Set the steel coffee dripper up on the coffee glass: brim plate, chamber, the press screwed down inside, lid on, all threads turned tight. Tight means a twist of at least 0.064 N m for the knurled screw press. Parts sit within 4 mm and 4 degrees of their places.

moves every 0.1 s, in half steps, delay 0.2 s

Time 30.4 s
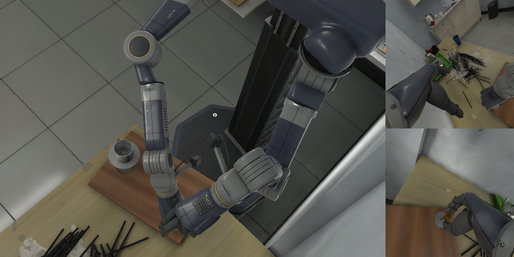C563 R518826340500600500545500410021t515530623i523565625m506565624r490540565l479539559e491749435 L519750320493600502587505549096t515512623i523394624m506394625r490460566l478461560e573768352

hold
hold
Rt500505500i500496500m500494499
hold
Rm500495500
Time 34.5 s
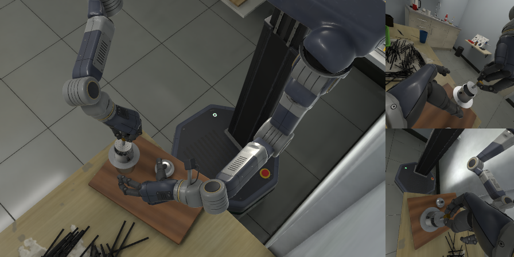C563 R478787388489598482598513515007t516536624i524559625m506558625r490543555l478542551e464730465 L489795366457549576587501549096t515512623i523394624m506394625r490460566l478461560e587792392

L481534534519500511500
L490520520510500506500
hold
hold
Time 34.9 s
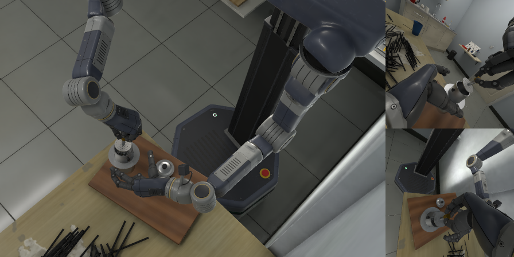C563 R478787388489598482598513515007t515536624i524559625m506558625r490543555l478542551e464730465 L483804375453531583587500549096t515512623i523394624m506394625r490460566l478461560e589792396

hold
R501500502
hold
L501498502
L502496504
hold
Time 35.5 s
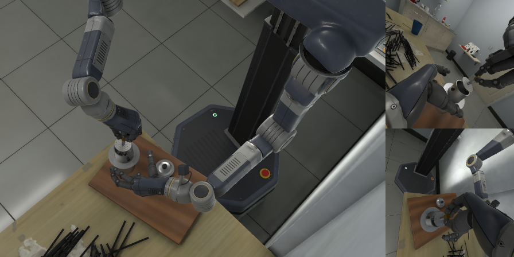C563 R478787388489598482598513515007t515536624i524559625m506558625r490543555l478542551e464731465 L483804375453531583587500549096t515512623i523394624m506394625r490460566l478461560e589792396

hold
hold
R501502502496500497500t500516494i498492497m500491496 L494504510t500495501i500508501m500505500
R501506502496500495500t500517494i498491497 L485510520
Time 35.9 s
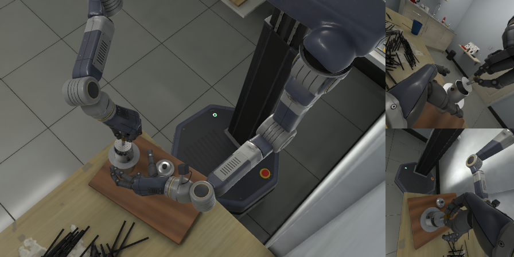C563 R478787388489598482598513515007t515536624i524559625m506558625r490543555l478542551e464731465 L484804376453531583587500549096t515512623i523394624m506394625r490460566l478461560e590792396

Rt500518493m500490495 L480514532i501507501m500505500
L477514535t500493500i501505500m500505500
L479512530i500505500m500505500
L485508520t500494500i500504500m500505500
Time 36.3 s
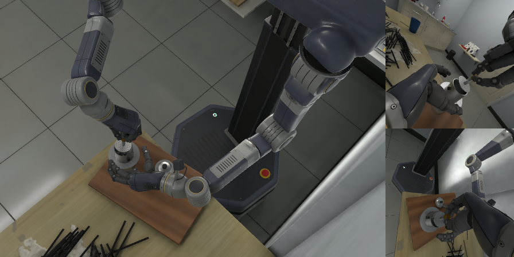C563 R478788388492598480598512515007t515536624i523559625m507558625r490543555l478542551e464732466 L479807382454531583587500549089t515506624i524404626m506400625r490460566l478461560e589792397

L494504512t500494500i500504500m500505500
Lt500493500i500505500m500505500
Lt500494500m500505500
Lt500494500i500504500m500505500
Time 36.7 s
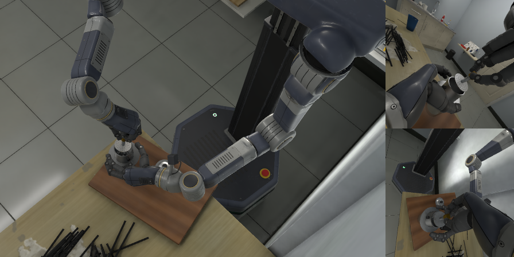C563 R478788388491598480598512515007t515536624i524559625m507558625r490543555l478542551e464732466 L477808384453531583587500549076t515499624i524409626m506406625r490460566l478461560e589792397

Lt500494500i500505500m500505500
Lt500495500m500505500
Lt500495500i500505500m500505500
Lt500495500i500505500m500505500
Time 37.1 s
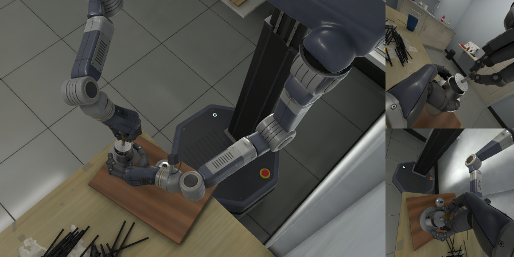C563 R478788388491598480598512515007t515536624i524559625m507558625r490543555l478542551e464732466 L477808384453531583587500549063t515491624i524415625m506412625r490460566l478461560e589792397

Li500505500m500505500
Lt500496500i500505500m500505500
Lt500501500i500499500m500505500
Li500499500m500505500
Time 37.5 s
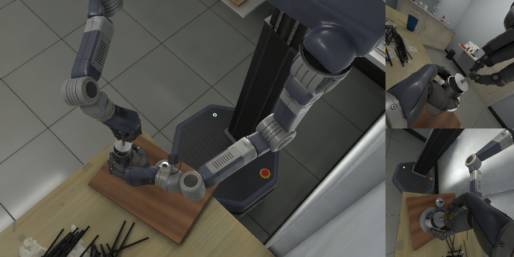C563 R478788388491598480598512515007t515536624i524559625m507558625r490543555l478542551e464732466 L477808384453531583587500549053t515488624i524420626m506419625r490460566l478461560e589792397

Lt500495500i500503500m500501500
Lt501486499i499507499m500504499r500500498l501499498
R503500501 Lt501478497i499511499m500507498r500500497
Lt501478497m500509498l501499497
Li499511499m500510498r500500497
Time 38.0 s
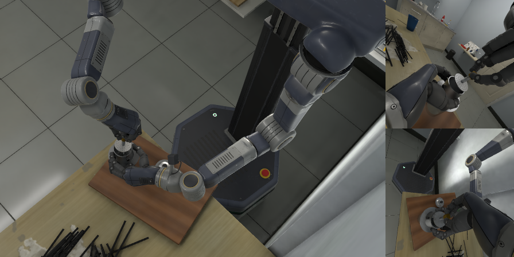C563 R478788388491598480598512515007t515536624i524559625m507558625r490543555l478542551e464732466 L477808384453531583587500549051t515487624i524421625m506420625r490459564l479460558e589792397

Lr500500497l500500498
R503498501 Li499512498r500500497l500500498
Lr500500497l500500498
R502502499497498499500
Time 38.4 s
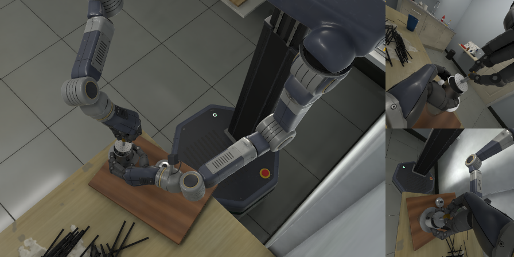C563 R478788388491598480598512515007t515536624i524559625m507558625r490543555l478542551e464732466 L477808384453531583587500549050t515486624i524421626m506421625r490460561l479460555e589792397

R499506498495498498500 Li499511499r500499497l500499498
R497512499
R498516501
R502518499 Lr499499498l500499498
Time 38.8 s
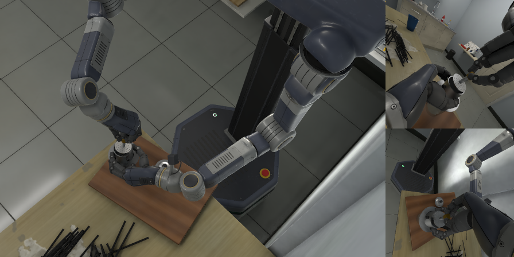C563 R477789388492597478598511515007t515536624i524559625m507558625r490543555l478542551e464733466 L477808384453531583587500549050t515486624i524421626m506421625r490459558l479459553e589792397

R503520501
R500520500505500497500
R497518493514500493500
R497520488522500490500t501517494m499489495
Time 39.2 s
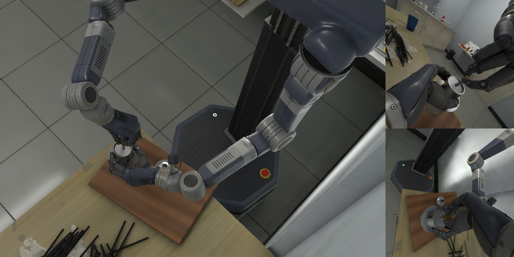C563 R477794387493597478598511515007t515536624i524559625m507558625r490543555l478542551e465735466 L477808384453531583587500549050t515486624i524421626m506421625r490458556l478458551e589792397

R496522487525500488500
R497520490520500490500
R501518497
R502512504
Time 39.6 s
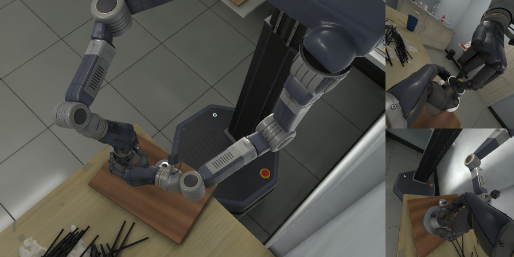C563 R476799385502600496599498516007t515536624i523559625m507558625r490543555l478542551e472736450 L477808384453531583587500549050t515486624i524421626m506421625r490458556l478458551e589792397

hold
R501500502
hold
hold
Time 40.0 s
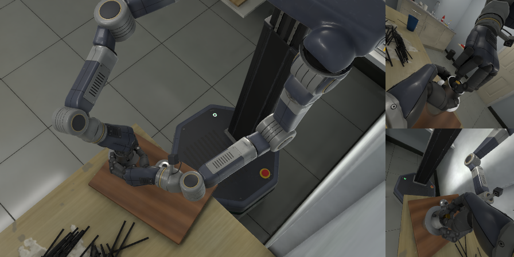C563 R476801385502600496599498516007t516536624i523559625m507557625r490543555l478542551e472737450 L477808384453531583587500549050t515486624i524421626m506421625r490458556l478458551e589792397

R501502502502544499500e477504544
R501502502501588497500t500515495i499492497m499490495
R500502504500604496500t500514495m499491495
R501502502502606495500i499493498m499491496e474526612
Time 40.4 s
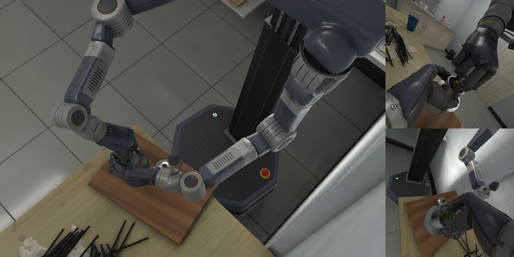C563 R476801385502600497600498493007t516536624i524559625m507557625r490543555l478542551e470737454 L477808384453531583587500549050t515486624i524421626m506421625r490458556l478458551e589792397

R502500499502604495500
R502500499500598496500t500513495i498494498m499492496e488502586
R503500501500586496500t500513496
R502500499501572497500m499493497
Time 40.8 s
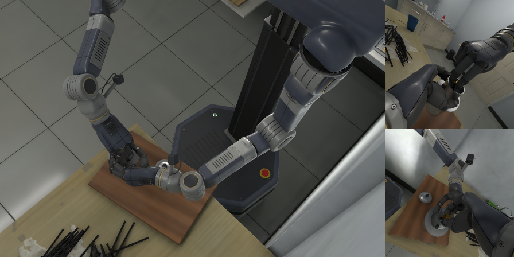C563 R476801386502600496559496419007t515535624i524558625m506557625r490543555l478542551e463742483 L477808384453531583587500549050t515486624i524421626m506421625r490458556l478458551e589792397

R502500499502564499500e490466520
R503500501501562497500i499495498e493472512
R503502501501562497500
R502502499501562497500
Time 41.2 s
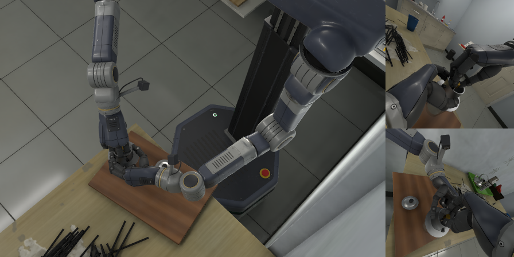C563 R476801386502600497511496401007t515535624i523558625m506556625r490543555l478542551e462736489 L477808384453531583587500549050t515486624i524421626m506421625r490458556l478458551e589792397

R504502498501564497500
R502502499501574497500
R502500499501584497500
R502500499503594496500e522552440
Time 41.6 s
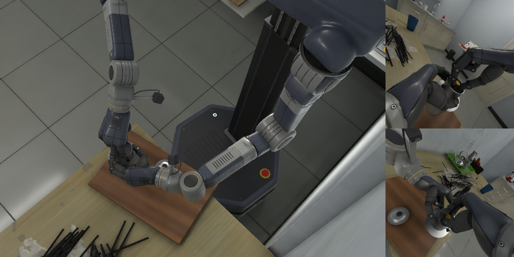C563 R476801386503600496461497408007t515535624i524558625m505556625r490543555l478542551e463741487 L477808384453531583587500549050t515486624i524421626m506421625r490458556l478458551e589792397

R501500497505600496500
R499502498505604497500e532532405
R500502500504606498500
R501502502504606498500e546520402
